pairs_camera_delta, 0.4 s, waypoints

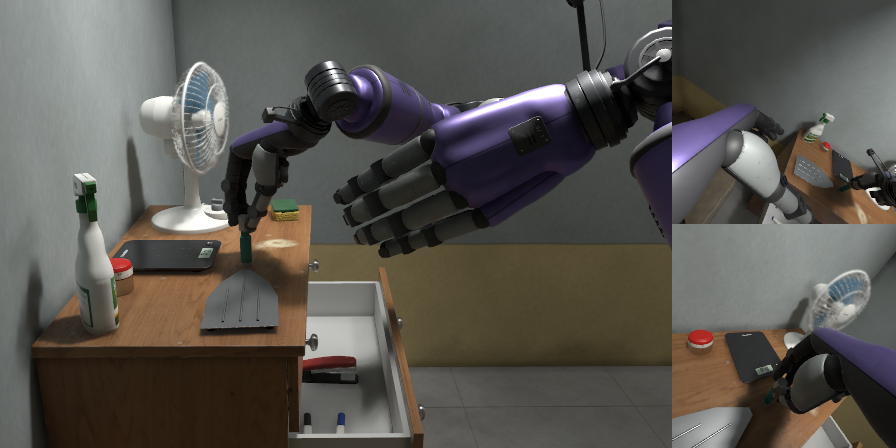R -187 -13 1398, -21 94 26, -65 -33 69, 11, tips 27 64 217, 43 101 220, 11 102 219, -17 76 97, -39 74 88. L 99 -64 914, -45 23 86, 79 -34 50, 168, tips 26 18 216, 37 -182 218, 7 -183 219, -22 -184 213, -49 -181 180. Camera 858, 1 -95 -32

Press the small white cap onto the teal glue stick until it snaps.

R: position x=+0 y=+6 z=+2 rotation rx=-0.1 ry=+0.1 rz=-0.1 grip=-11 thumb thumb_x=+3 thumb_y=+30 thumb_z=-11 index index_x=-4 index_y=-17 index_z=-6 middle middle_x=+0 middle_y=-14 middle_z=-6 ring ring_x=+0 ring_y=+0 ring_z=-1 little little_x=+0 little_y=+0 little_z=+0 | L: position x=-1 y=+0 z=+1
